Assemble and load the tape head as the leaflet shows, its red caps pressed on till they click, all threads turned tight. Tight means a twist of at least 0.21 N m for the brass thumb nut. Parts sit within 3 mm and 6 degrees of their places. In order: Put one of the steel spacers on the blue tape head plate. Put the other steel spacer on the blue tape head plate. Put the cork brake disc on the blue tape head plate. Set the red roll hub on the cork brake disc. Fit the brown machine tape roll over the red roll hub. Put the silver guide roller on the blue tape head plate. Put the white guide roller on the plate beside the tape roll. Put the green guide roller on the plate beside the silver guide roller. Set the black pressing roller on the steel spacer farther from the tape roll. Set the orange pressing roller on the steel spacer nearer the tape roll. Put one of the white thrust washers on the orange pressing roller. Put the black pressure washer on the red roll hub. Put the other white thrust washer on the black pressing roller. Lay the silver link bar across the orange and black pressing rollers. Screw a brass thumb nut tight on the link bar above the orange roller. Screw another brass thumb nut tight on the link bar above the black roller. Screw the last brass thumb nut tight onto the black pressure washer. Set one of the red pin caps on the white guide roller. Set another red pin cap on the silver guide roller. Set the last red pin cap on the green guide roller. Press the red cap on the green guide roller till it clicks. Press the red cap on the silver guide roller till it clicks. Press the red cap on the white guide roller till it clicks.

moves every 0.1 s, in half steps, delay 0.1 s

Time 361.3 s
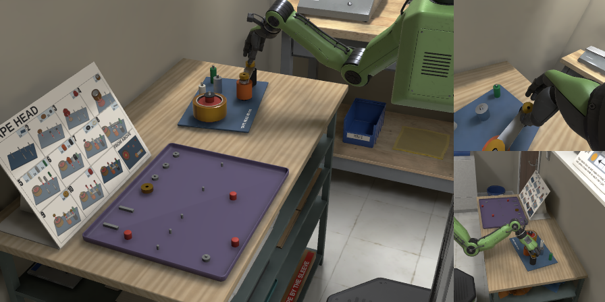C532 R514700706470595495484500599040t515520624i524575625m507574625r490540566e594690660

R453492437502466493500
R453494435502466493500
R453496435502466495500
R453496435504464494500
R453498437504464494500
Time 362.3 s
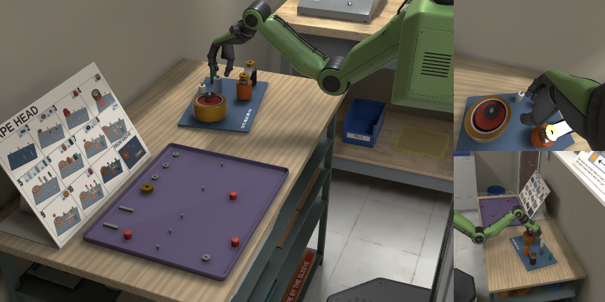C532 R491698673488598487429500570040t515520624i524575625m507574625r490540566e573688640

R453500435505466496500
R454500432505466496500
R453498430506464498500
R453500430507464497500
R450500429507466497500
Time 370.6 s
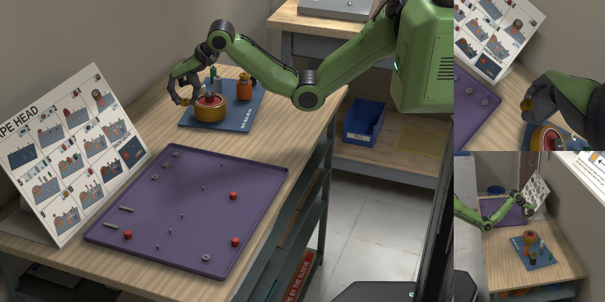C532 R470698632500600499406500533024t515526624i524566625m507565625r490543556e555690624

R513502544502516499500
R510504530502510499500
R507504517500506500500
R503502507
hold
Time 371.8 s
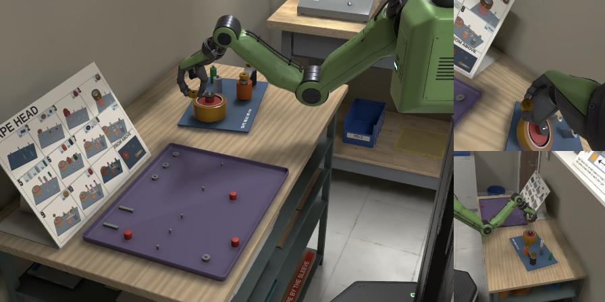C532 R478699650500600500413500548024t515526624i524566625m507565625r490543556e562690634

B500500463
B500500482
R496498495
Rt502514497i499493498
hold
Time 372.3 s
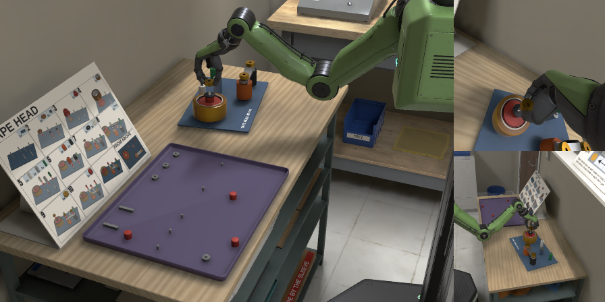C532 R484699660500600500416500554024t515526624i524566625m507565625r490543556e567690639

R503500501
hold
hold
hold
hold
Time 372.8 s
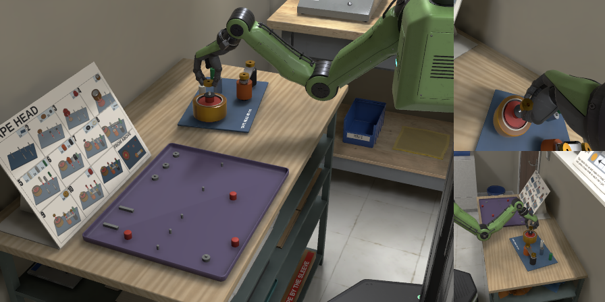C532 R484699660500600500416500554025t515526624i524566625m507565625r490543556e567690638

hold
R501506502
R501514502
R500516500
R502510499
R502506499
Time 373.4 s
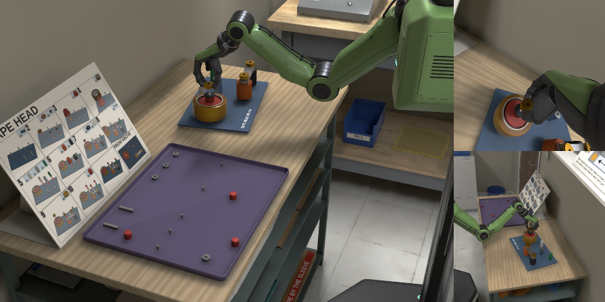C532 R484701660500600500416500554025t515526624i524566625m507565625r490543556e568691638

hold
hold
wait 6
R500502500
R498506501
R498510501
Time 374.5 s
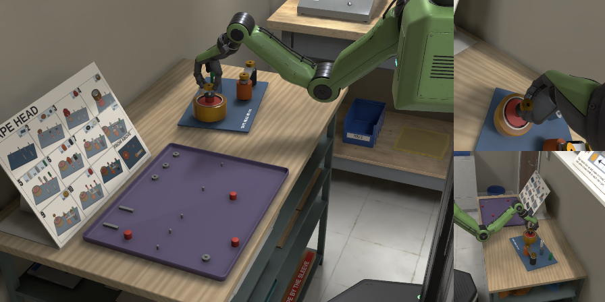C532 R484703660500600500416500554025t515526624i524566625m507565625r490543556e568691638

R500510500
R502510499
R502510499
R500510500
hold
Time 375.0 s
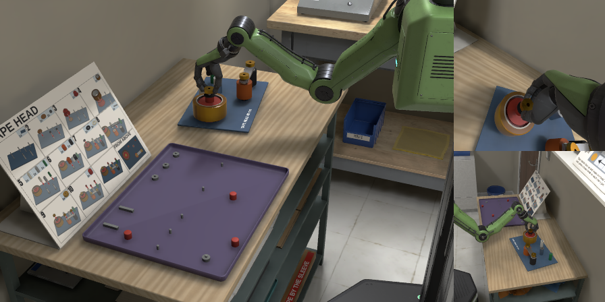C532 R485705660500600500416500554024t515525624i524565625m507565625r490543556e569692638

hold
R492502497500498500500t501507499i499497500m500497499
R484502493500496500500t500499500i500499500m500499500
R478502487500492500500t500499500i500502500m500502500
R469502487500492500500t501499500i501505500m500503500
R460500497500494500500i500505500m500504500
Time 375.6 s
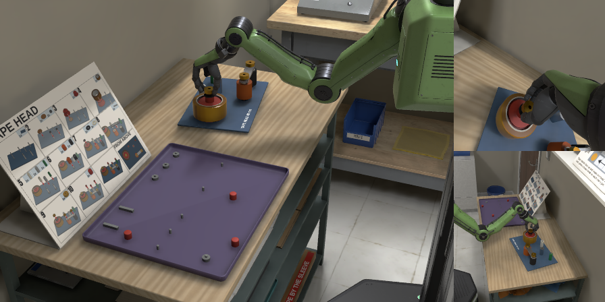C532 R482706658500600500414500551030t514520625i524565625m506565625r490543556e566691636

R456498513
R469498536501504502500t500503499
R491500553501512502500t498503499
R524502551500518500500
R549502537500518500500t493500499
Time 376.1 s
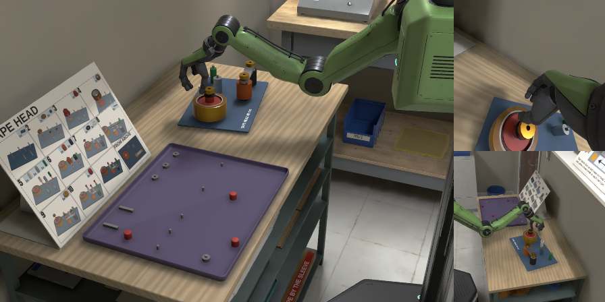C532 R474705665500600500416500554030t520524624i524569625m507569625r490543556e563686640

R556504499500508500500t492495500
R544504465502496499500t494491501
R512504444499486498500t498490502
R480502444499480498500t502491502
R455500468500484500500t506496501
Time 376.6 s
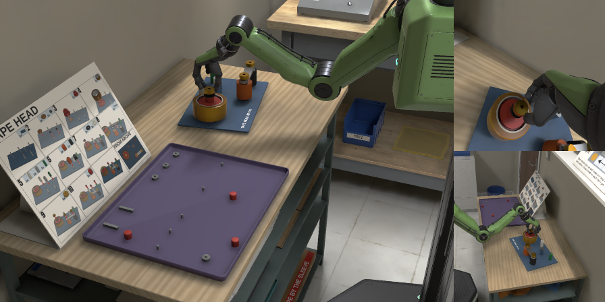C532 R483706661500600500416500554035t507519624i524569625m507569625r490543556e567691637

R445500498500492500500t508501501
R461500531500502500500t507507500
R489502554501512502500t503512499
R523502553501518502500t498512499
R549502537500518500500t494508499
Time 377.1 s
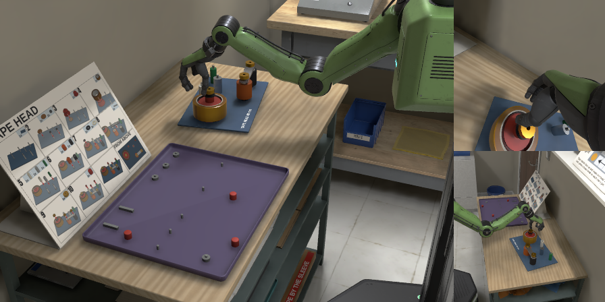C532 R475705666499600500417500556029t525525623i524569625m507569625r490543556e563686640

R554504500499508498500t492499500
R545506467501496497500t490492501
R514506443500484500500t492487503
R482504438500480500500t497483504
R455502462500484500500t505488503
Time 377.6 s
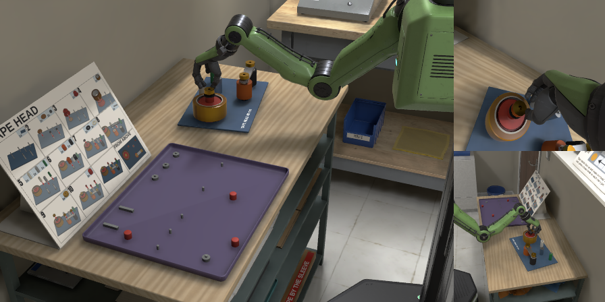C532 R482706661500600500415500552036t503518623i524569625m507569625r490543556e568691638

R444502494500492500500t509498501
R460502529500502500500t510506500
R487502555500512500500t506512500
R522500556500518500500t500514499
R548502539500518500500t495511499
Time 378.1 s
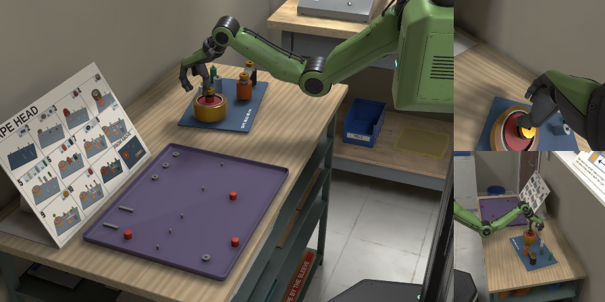C532 R475706666500600499417500556032t528522624i524569625m507569625r490543556e563686640

R555502504502508499500t490503500
R548504468502496499500t490494501
R516504442500486500500t491487502
R481506436499480498500t496483503
R453504458499482498500t504486503
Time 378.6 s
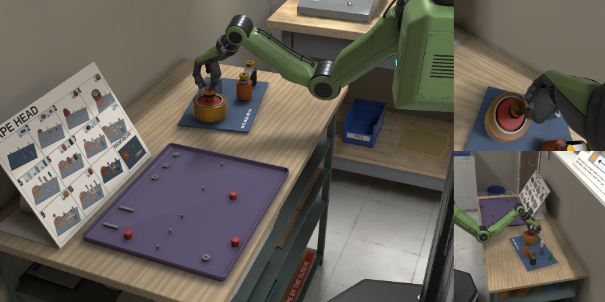C532 R483706663500600500416500555029t504525622i524569625m507569625r490543556e568691638

R441502491500490500500t509497501
R458500530501502502500t509506501
R488500556501514502500t505512500
R525500557500518500500t500513499
R550502538502516499500t495511499
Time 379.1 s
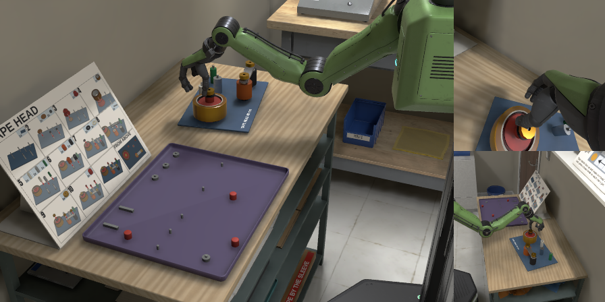C532 R474706665500600499416500555037t527517625i524569625m507569625r490543556e563686640

R557504503t491501500
R549504467499498498500t490493501
R528506450499490498500t491487502
R508506450500488500500t495484503
R498502468500492500500t501489502
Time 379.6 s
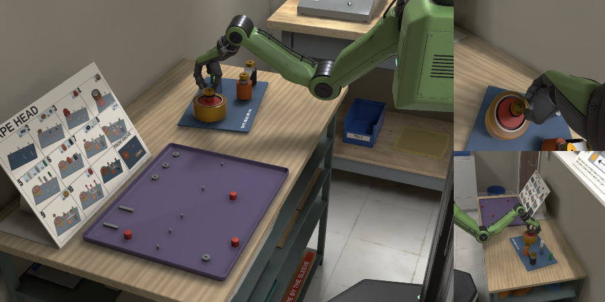C532 R485706663500600500417500556030t510524623i524569625m507569625r490543556e570693639

R497500488t503496501m500501500
R499500498t504502500i500501500m500502500r500498505
R503500501t503505500r500499505
R502500499t502504500r500499505
Rr500499505
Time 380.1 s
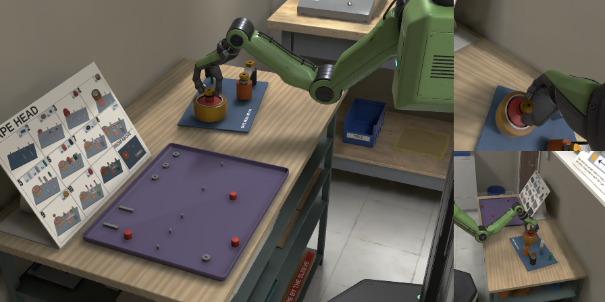C532 R484706660500600500416500554034t514521624i524570625m507571625r490542560e570693638

Rr500499505
Rr500499504
hold
hold
R511498513500506500500
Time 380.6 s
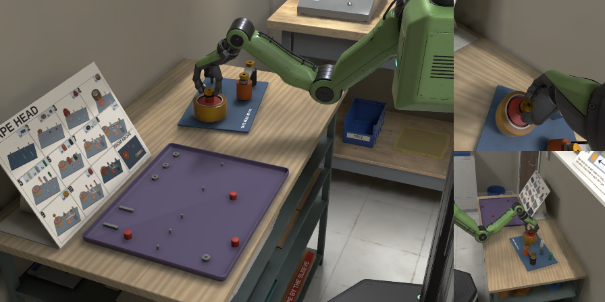C532 R484706660500600500416500554033t515522624i524570625m507571625r490540566e570693638

R519498527500512500500
R501500530
R478500520
R477500496500496500500
R488498475500490500500
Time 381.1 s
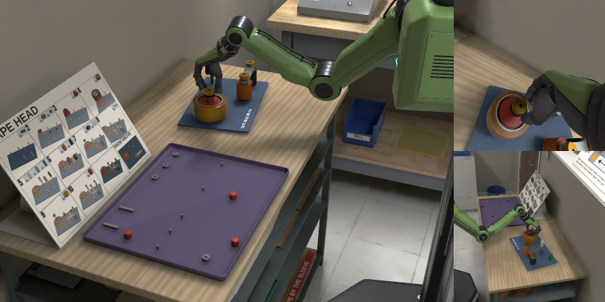C532 R484706664500600500418501557037t511519625i524570625m507571625r490540566e569691640

R487498467501488502500t504505500
R476500471501488502500t506506499
R467500483500490500500t507507499
R469500493500494500500t506510499
R496500491t503512499
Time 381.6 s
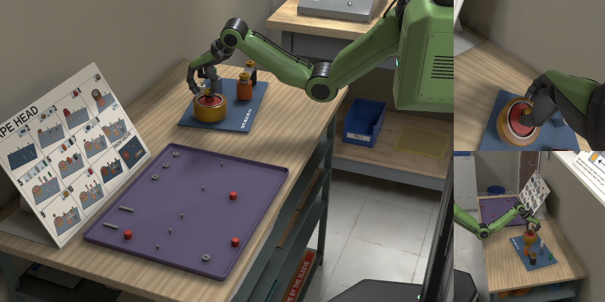C532 R478706659500600500413500550037t518518625i524570625m507571625r490540566e565690636

R532500487t500511499
R550500512500512500500
R546498544500522500500t498501500
R510500548500516500500t497497500
R480502530t496497500
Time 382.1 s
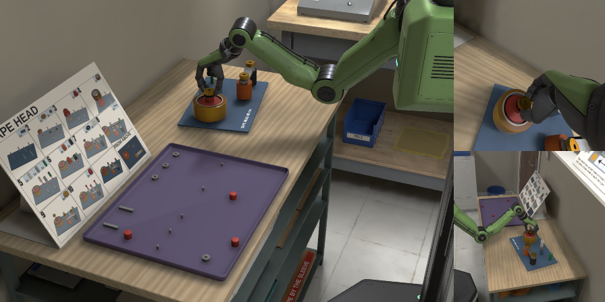C532 R486706664500600500419500558029t517526624i524571625m507571625r490540566e571692640

R478500498500496500500t498497500
R488498475500490500500t500501500
R485498467500488500500
R476498471501488502500t506504500
R467500481501490502500t508506500
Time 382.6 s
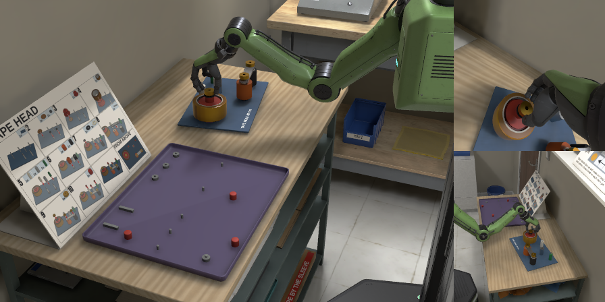C532 R482706660500600500414500552040t510515625i524571625m507571625r490540566e567691637

R468500491500494500500t508510499
R496500489t506513499
R530500488t501512498
R549500515500512500500
R546498544500522500500t497499500
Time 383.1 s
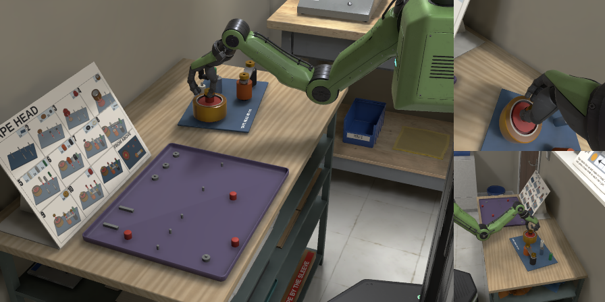C532 R484706659500600500415500552029t519527624i524571625m507571625r490540566e569693637

R511500545500516500500t496496501
R479502528t496497501
R478500498500496500500
R488498475501490502500t500502500
R486500469501488502500t504504499
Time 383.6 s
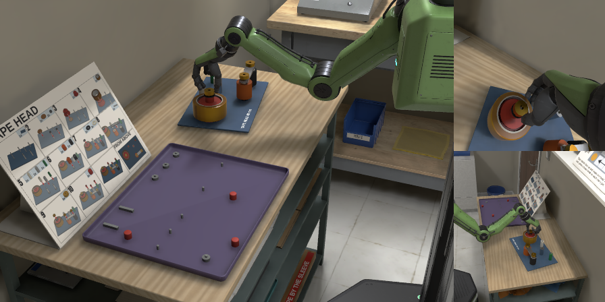C532 R483706663500600500417500556036t510519625i524571625m507571625r490540566e569691639

R476500471500488500500t506505499
R467500481500490500500t509507499
R468498489500494500500t508511499
R496498489t505514499
R530500490t501511499
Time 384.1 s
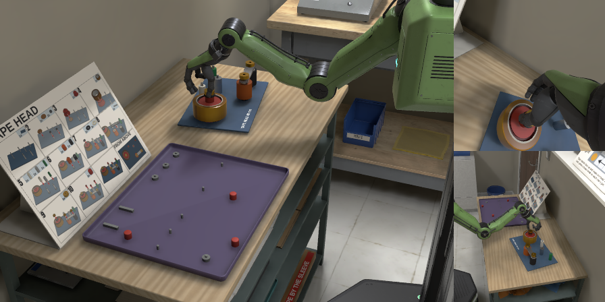C532 R478706658500600500413500549032t518524624i524571625m507571625r490540566e565690636

R549502515500512500500t500506499
R545498542500522500500t498500500
R511500545500518500500t496498500
R480502530500506500500t495499500
R478500500500496500500t497498500
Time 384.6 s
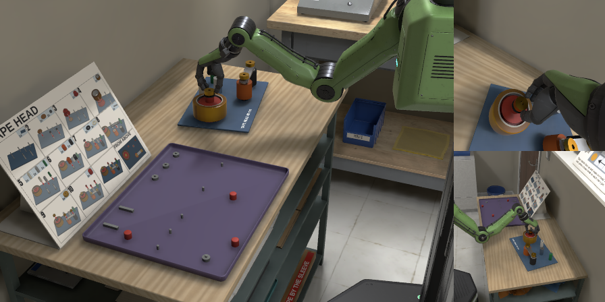C532 R485706665500600500419501559034t514521624i524571625m507571625r490540566e569691640

R488498475502488499500
R484498465504480499500t504504500
R473498465507472497500t507504500
R464498475509472496500t509507500
R463500482511474496500t511511500
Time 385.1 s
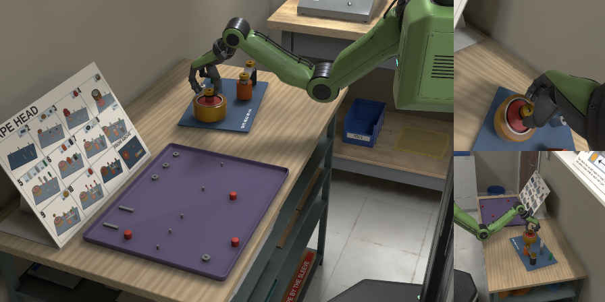C532 R480706659503600505410501543042t512514625i524571625m507571625r490540566e566690636

R490500480512474497500t507515499
R526500479512478497500t501512498
R536500488512482497500t499503499
R525498503512486497500t497497500
R513500516511490496500t496495501
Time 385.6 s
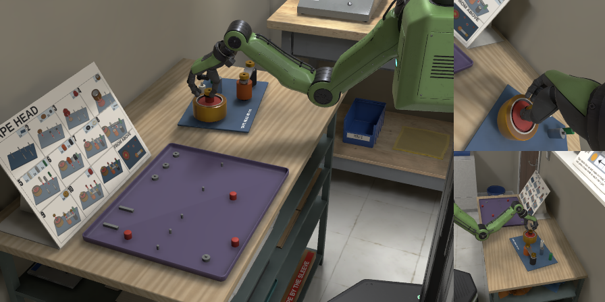C532 R483706656504598517403499525029t518527624i524571625m507571625r490540566e568693634

R507504523511492496500
R505502517
R503500507t499499500
hold
hold
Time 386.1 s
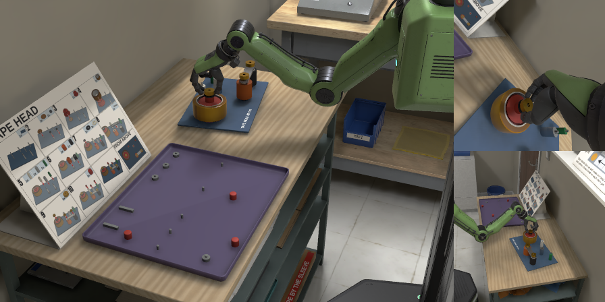C532 R484706660505597522402500522033t515523624i524571625m507571625r490540566e569693636

hold
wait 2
Rt500505500i500496500m500495500
hold
Rt500505500i500496500m500495500
Rt500499500i500496500m500495500
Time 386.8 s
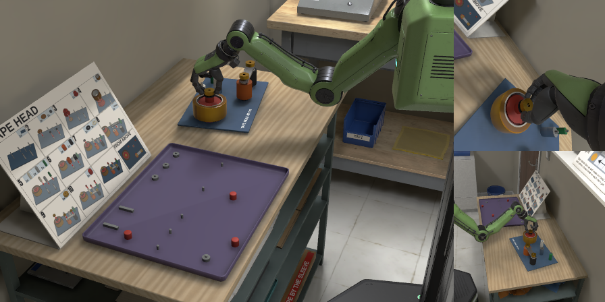C532 R484706660505597522402500522028t515525625i524568625m507567625r490540566e569693636

Rt500506499i500498500m500498500
Rt501518495i499493498m499494497r500500498
Rt503529490i498489496m499489494r500500497
Rt504531488i498487495m499487494r500500497
Rt504530489i498486496r500500497
Rr500500497
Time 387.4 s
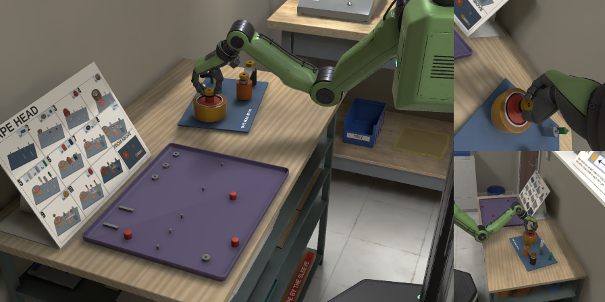C532 R485707660505597522402500522023t515527624i524566625m506565625r490541562e569693636

Ri498486496r500500497
Rr500500497
hold
R498498501496506501500r500501497
R499498503488518503500
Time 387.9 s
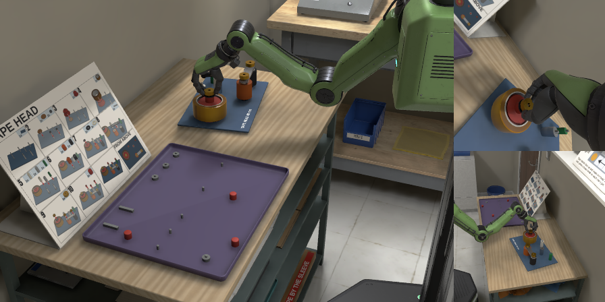C532 R485706660505598521403500523023t514527624i524566625m505565625r490541558e569693636

R500498504483528505500
R500498504481532507500r500501499
R500498504481532507500
R502498506482532509500
R502498506483532511500
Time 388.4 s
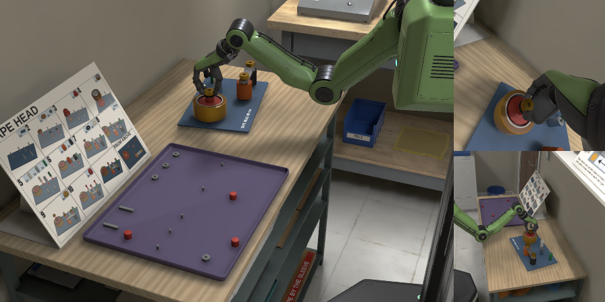C532 R484706660503600505411500546023t511527624i524565625m506565625r490542556e569693637

R502500506483532511500t508530489r500501500
R501500504486524508500
hold
Rt510530489m500486495
hold
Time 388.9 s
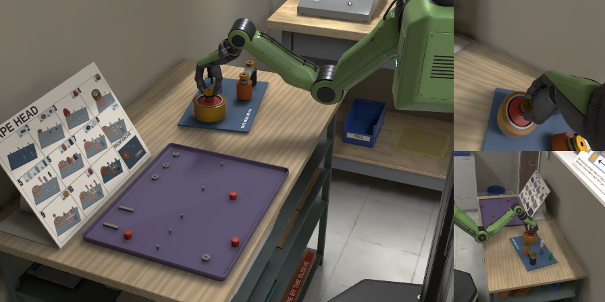C532 R485706660496600495421500562023t511527624i524565625m506565625r490543556e570693638

hold
hold
Rt511530489
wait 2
R501500502494514507500
R503500501487526511500
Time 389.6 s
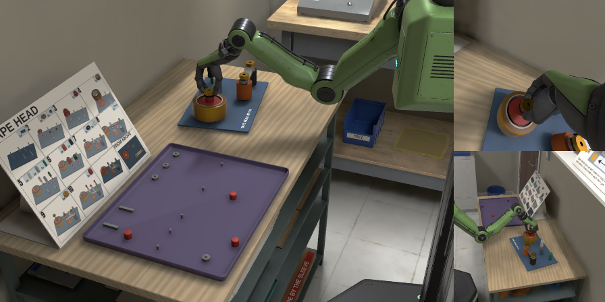C532 R485706660494600493423500564023t512527624i524565625m507565625r490543556e571694638

R503500501484530515500
R503500503485530517500t511530489i498486495
R505500502484530519500
R503502501484528519500
R500500500490518513500t513530489
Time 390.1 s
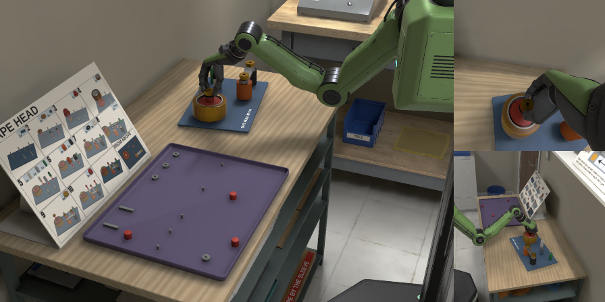C532 R485706660476596483442500582023t511527624i524565625m506565625r490543556e576696639

R500500500
hold
Rt515530489i497485495
hold
hold
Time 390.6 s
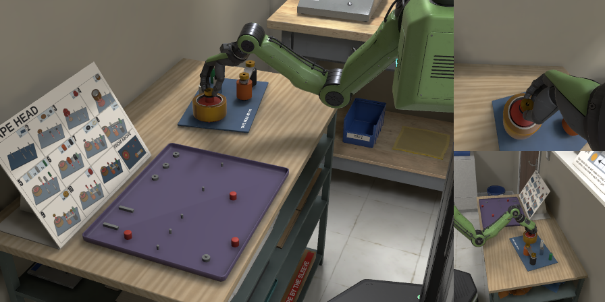C532 R485706660474595482444500583023t512527624i524565625m506565625r490543556e577697640

hold
Rt508516496i498492498m499493498
R497502499t499500500i500499500m500500501
Rt499499500i500501500m500502500
R497500499502498499500t500498500i500503500m501503500
R497500497507488495500t501497500i500504500m501503500
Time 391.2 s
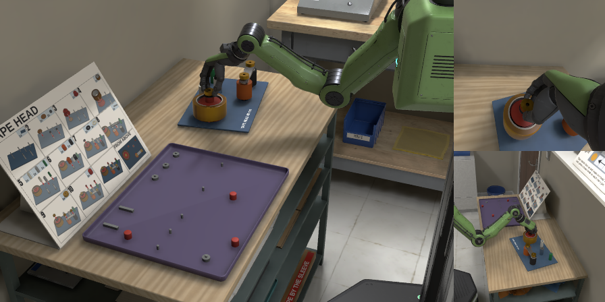C532 R485706660473595482445500583027t511525624i525567626m506567625r490543556e577697640

R497500497513478490500t502495500i500505500m500505500r500499502
R497500497516474487500t503496500m500505500r500498506
R497500497519472488500t503498500m500502500r500497507
R497498497519470488500t502500500r500498506
R499498496519472488500t501501500i499500500r500499504
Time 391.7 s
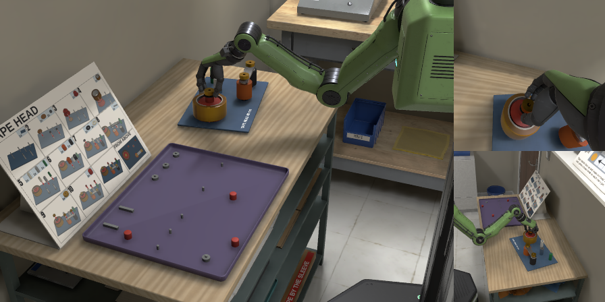C532 R485707660485599491428495569037t514520624i524572626m507572625r490540562e574696639

R499500496518472486500
R497500497518472486500
R497500497517472489500m500501500r500500501
R498500494517472489500
R499500496517470489500
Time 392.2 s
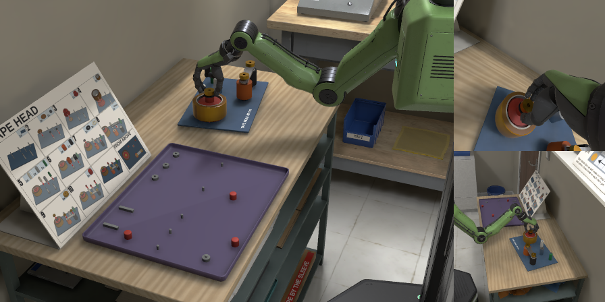C532 R485706660497600506412495547036t515521624i524572626m507572625r490540566e571694637

R499500496519470488500
R499500496516472487500
R499500496515474488500
R497498499510484494500
R500500500504494499500
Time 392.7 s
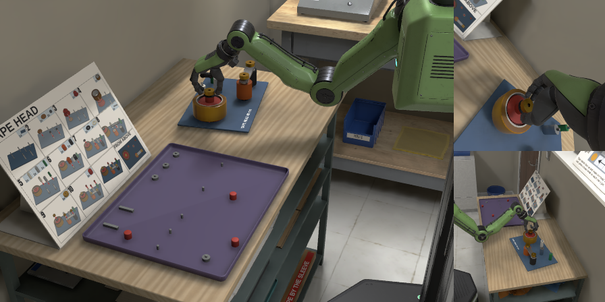C532 R484706660505598522403500522036t515521624i524572626m507573625r490540566e569693636

R500500500
hold
hold
Rt500505500i500494500m500495500
hold
Rt500505500i500494500m500495500
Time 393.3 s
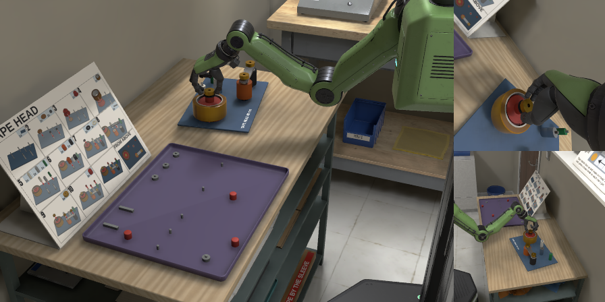C532 R484706660505597522402500521030t515524624i524568626m507569625r490540566e569693636

Rt500499500i500494500m500495500
Ri500499500m500495500
Rm500495500
Rt501509499i499495499m499498499
Rt502519496i499489497m499493497r500500498
Rt502523493i499487496m499491495r500500497
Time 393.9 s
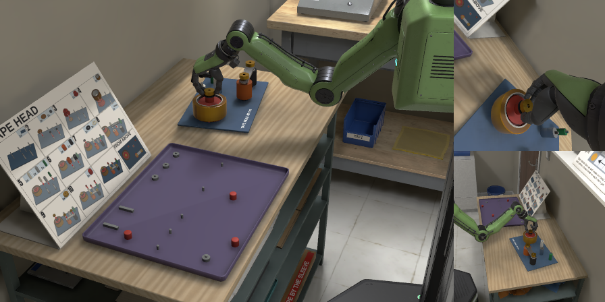C532 R484706660505597522402500521026t515524625i524565626m506565625r490540566e569693636

Rt502521494r500500497
Rt502522494i498486496m500489496r500500497
Rt503523493r500500497
Rt503524493r500500497
Rr500500497
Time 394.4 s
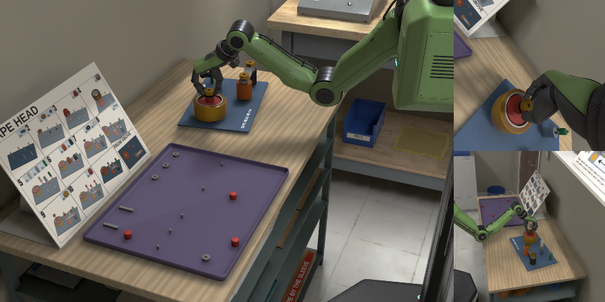C532 R484706660505597522402500521024t514525624i525564626m506564625r490540561e569693636

Rt503525492i497486495r500501497
Rt503526492m499489495
Ri497485495m499488495r500501498
Rt504527491r500501499
Rt504528491r500501499
Rr500501499
hold
Rt504529490i497484495m500487495r500501499
